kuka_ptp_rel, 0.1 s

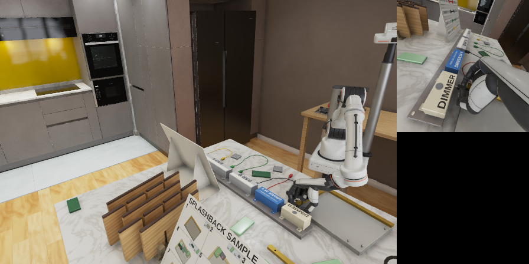R joints -14 37 88 -70 87 129, 691 -32 27, 31 -18 -93, -40 -92 4, 0, tips 23 50 155, 26 79 158, 9 64 89, -15 62 79, -32 59 72. Torso joints 491. Base. Camera 1623 164 795, -72 -57 -40, -60 80 -4

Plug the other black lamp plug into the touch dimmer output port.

PTP_REL {A1 0.00, A2 0.15, A3 -0.21, A4 -0.09, A5 0.28, A6 -0.18}
GRIP(0.0)
